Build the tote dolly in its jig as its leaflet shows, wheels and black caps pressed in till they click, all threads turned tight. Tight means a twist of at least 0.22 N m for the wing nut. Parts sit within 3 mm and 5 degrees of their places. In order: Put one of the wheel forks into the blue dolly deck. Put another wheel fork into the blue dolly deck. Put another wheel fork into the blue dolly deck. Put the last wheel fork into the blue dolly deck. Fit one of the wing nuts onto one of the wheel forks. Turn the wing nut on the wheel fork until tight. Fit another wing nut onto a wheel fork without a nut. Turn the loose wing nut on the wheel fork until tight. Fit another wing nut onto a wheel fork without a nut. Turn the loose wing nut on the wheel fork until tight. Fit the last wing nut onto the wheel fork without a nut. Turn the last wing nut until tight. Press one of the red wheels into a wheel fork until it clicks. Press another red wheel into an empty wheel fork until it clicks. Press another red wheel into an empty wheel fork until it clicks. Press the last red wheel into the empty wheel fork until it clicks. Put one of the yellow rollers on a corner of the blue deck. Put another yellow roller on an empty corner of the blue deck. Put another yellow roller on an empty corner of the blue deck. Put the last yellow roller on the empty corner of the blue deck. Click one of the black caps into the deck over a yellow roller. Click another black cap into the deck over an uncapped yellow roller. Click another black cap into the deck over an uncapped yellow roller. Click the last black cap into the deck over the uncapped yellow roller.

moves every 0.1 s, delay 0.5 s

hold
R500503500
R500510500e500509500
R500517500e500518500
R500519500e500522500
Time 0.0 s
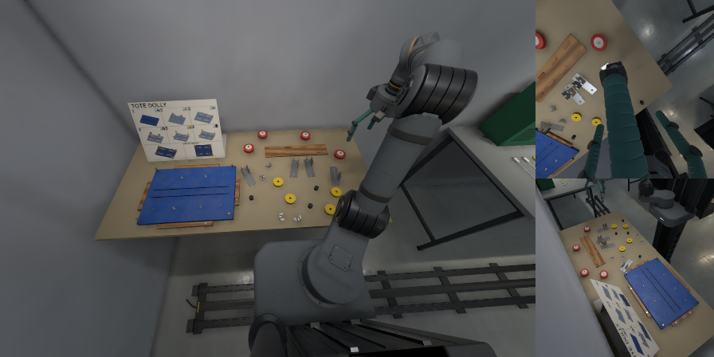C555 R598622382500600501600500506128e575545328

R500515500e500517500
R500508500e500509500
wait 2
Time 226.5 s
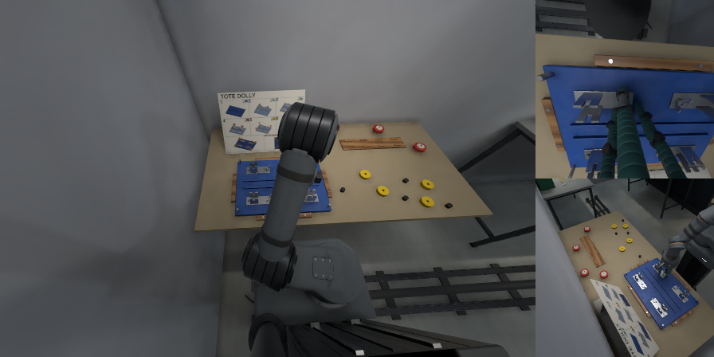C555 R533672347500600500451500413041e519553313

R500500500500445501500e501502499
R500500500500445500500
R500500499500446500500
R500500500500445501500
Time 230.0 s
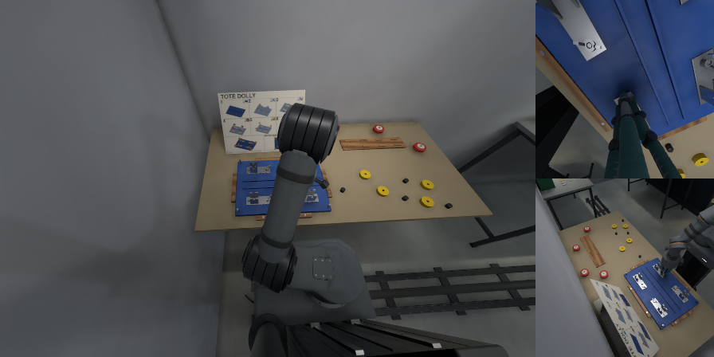C555 R532673347500600500487500599017e519553312

R500500499500556500500
R500500499500556500500
R500500499500555500500e500502497
R500500499500555500500
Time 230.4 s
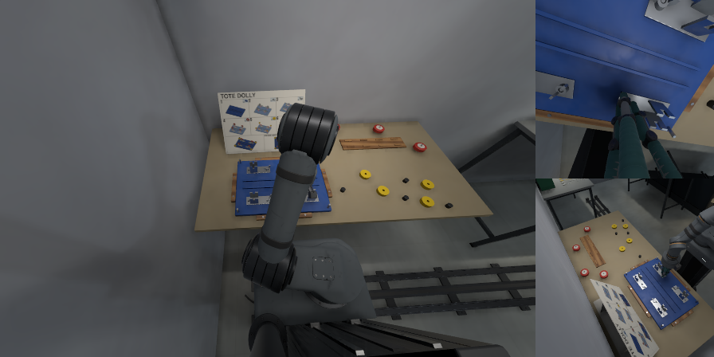C555 R533672347500600500571500570017e519553312

R500500499500556500500
R500500500500556500500
R500500500500555500500
R500500500501555499500
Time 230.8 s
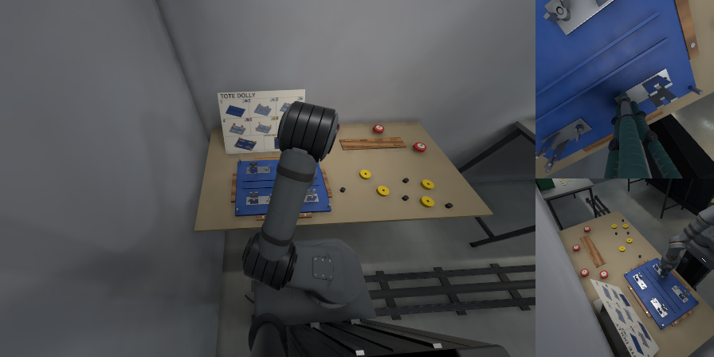C555 R533672347500600500600500505017e519553312

R500500500501555499500
R500500500500555499500
R500500500500555499500
R500500500500555499500e499502496
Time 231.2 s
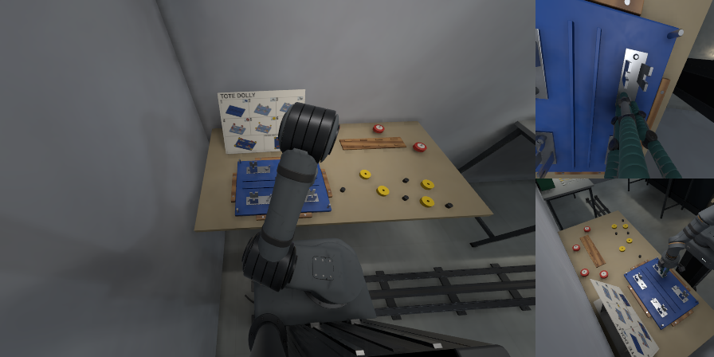C555 R533672347500600499563500422017e519553313

R500500500500555499500
R500500500500555499500
R500500500500555499500
R500500500500555499500
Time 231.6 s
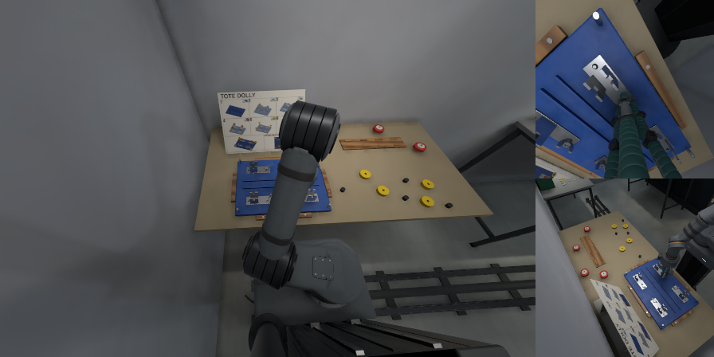C555 R533672347499600500495500400017e520552313

R500500500499554499500
R501500500499550499500
R501500500499543499524
R501500500499531499500
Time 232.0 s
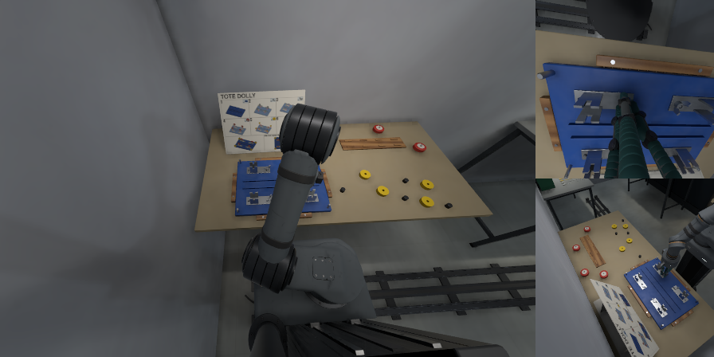C555 R533673346499600500416499445017e520553312

R501500500499520499500e498502497
R501500502500510499500
R500500500500501500500
R500500500500487500500
